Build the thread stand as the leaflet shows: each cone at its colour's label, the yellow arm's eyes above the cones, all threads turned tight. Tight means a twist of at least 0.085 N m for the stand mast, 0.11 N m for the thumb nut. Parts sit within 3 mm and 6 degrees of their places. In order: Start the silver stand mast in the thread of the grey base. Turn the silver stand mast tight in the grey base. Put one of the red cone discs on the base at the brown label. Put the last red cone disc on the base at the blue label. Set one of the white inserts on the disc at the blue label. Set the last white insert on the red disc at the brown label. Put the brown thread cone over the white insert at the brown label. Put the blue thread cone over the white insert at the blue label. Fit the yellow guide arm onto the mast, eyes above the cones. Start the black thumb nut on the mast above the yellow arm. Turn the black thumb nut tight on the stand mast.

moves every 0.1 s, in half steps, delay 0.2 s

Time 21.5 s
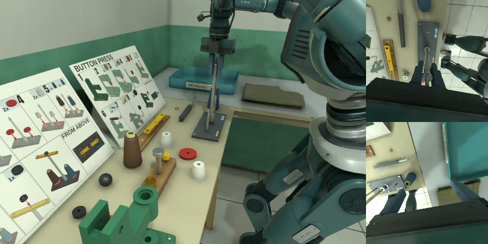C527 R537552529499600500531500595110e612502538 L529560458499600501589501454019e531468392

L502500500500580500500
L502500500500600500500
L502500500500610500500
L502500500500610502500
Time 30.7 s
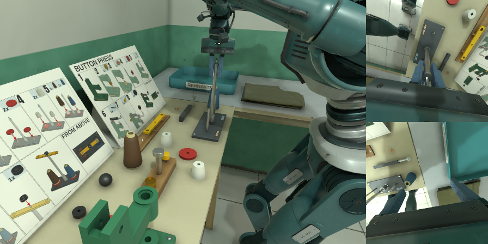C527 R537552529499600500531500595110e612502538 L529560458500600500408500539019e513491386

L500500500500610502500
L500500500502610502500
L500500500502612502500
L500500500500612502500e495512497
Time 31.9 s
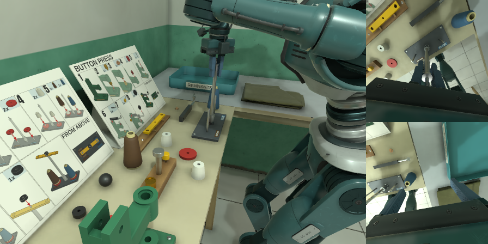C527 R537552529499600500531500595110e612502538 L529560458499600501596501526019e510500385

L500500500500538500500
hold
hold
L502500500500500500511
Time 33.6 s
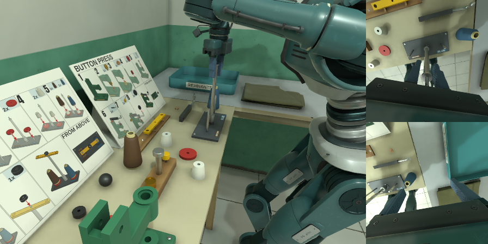C527 R537552529499600500531500595110e612502538 L529560458499600500552500585030e510499386

L500500500500390498500
L500500500500390500500
L500500500500388500500
L502500500500388498500
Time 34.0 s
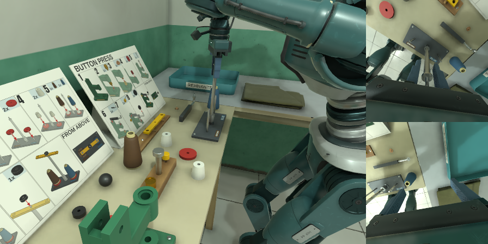C527 R537552529499600500531500595110e612502538 L529560458499600500472500596030e511495386

L500500500500390498500e508478501
L500500500500390500500
L500500500500388500500
L500500500500388498500
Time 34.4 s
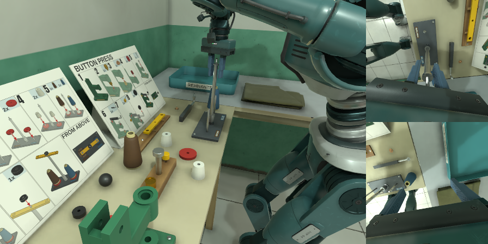C527 R537552529499600500531500595110e612503538 L529560458500600500411500545030e513491386

L500500500500390498500
L500500500500390500500
L500500500500390500500e515470504
L502500500500390498500
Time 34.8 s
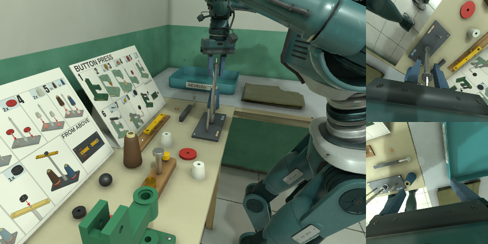C527 R537552529499600500531500595110e612503538 L529560458500600500407500464030e515486387

L500498500500390498500
L500498500500388500500
L500500500500388500500
L500500500500390498500
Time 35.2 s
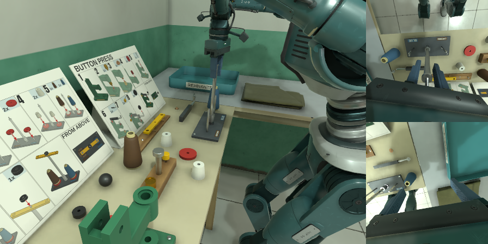C527 R537552529499600500531500595110e612502538 L529560458500600501463501407030e519480388

L500500500500390498500
L500500500500388498500
L500500500500392498500e533468513
L500500500500410500500
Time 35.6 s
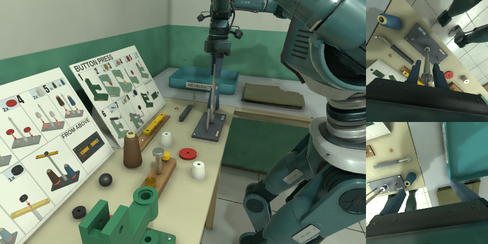C527 R537552529499600500531500595110e612502538 L529560458500600501544501410030e523474389

L500500500500432500500
L500500500500464498500
hold
hold
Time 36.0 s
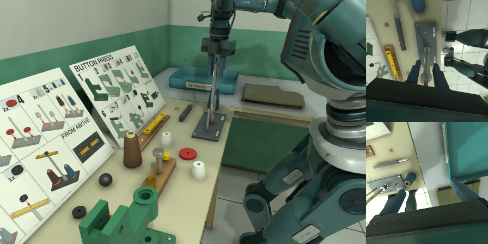C527 R537552529499600500531500595110e612502538 L530560458499600501587501451030e528470391

L500500500498500500470
hold
hold
hold
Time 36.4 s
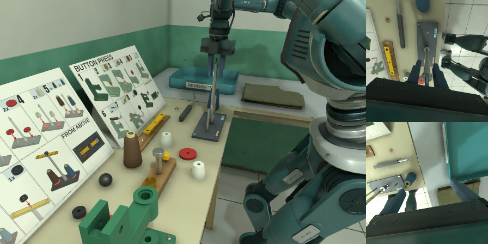C527 R537552529499600500531500595110e612502538 L529560458500600501588501453020e528470392

L502500500502504500500
L502500500500526500500
L500500500500552500500
L500500500500580500500
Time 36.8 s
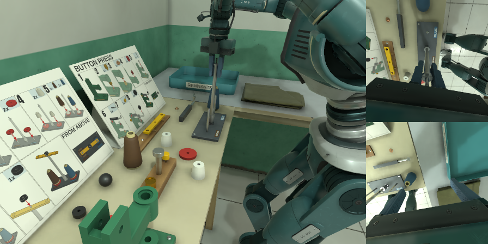C527 R537552529499600500531500595110e612502538 L529560458500600501586501450019e528471391

L500500500500600502500
L502500500502608502500
L502500500502610500500
L500500500502612500500
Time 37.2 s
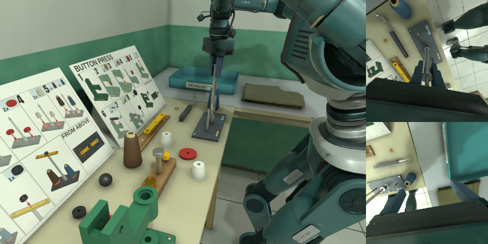C527 R537552529499600500531500595110e612502538 L529560458500600500540500408019e522476389

L500500500502612502500
L500500500502610502500
L500500500502610500500
L500500500502610500500
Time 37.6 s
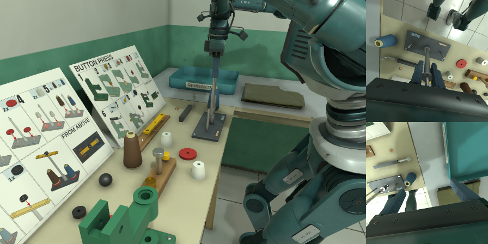C527 R537552529499600500531500595110e612502538 L529560458500600500459500409019e517482388

L500500500502610500500
L502500500502612500500
L502500500500612500500
L500502500500610500500e494514499
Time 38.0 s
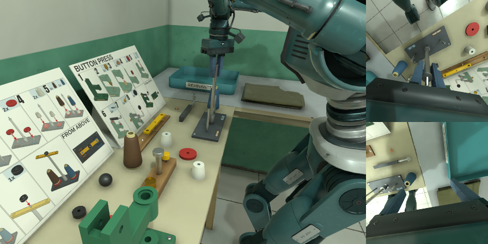C527 R537552529499600500531500595110e612502538 L529560458500600500405500468019e514488386

L500502500502610500500
L500502500502610502500
L500502500500612502500
L500502500500612502500
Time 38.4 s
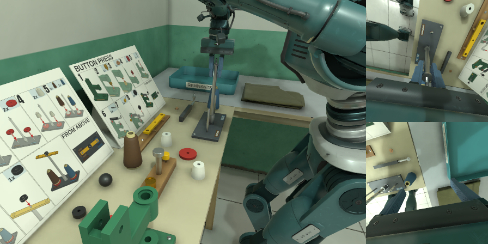C527 R537552529499600500531500595110e612502538 L529560458500600500412500548019e512492386

L500502500500612502500
L500502500500612502500
L502502500502610502500
L502502500502610500500
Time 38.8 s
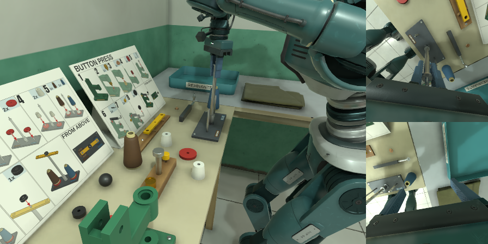C527 R537552529499600500531500595110e612502538 L529560458499600500476500597019e511496386

L502502500500612500500
L502502500500612502500
L502502500502610502500
L502502500500612500500
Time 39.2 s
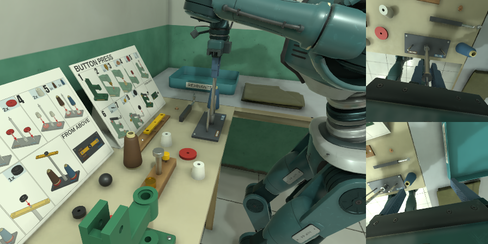C527 R537552529499600500531500595110e612502538 L529560458499600500556500583019e510500386

L502502500500608500500e498508498
L502502500500590500500
L502502500500568500500
L500502500500538500500
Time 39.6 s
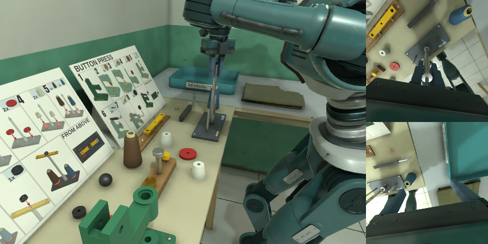C527 R537552529499600500531500595110e612502538 L529560458499600501598501518019e510502385

hold
hold
hold
L500500500500500500511
